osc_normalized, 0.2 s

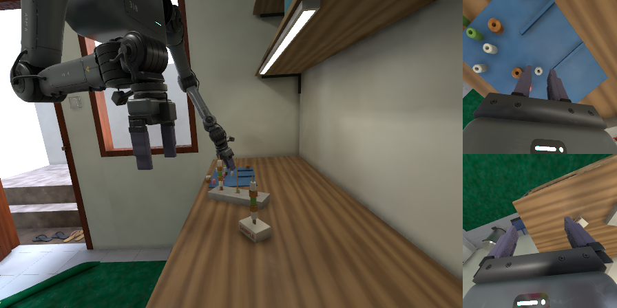R 239 -290 298, 0 0 -100, 0 100 0, 94. L 240 434 67, 25 28 -93, 74 -67 0, 33. Base. Camera 488 -696 394, -20 96 -21, 98 20 -6

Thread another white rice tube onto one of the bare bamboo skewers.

[0.000, 0.000, 0.000, 0.000, 0.000, 0.000, -1.00, -0.006, 0.010, -0.091, 0.000, 0.000, 0.000, 0.30, 0.000, 0.000, 0.000]
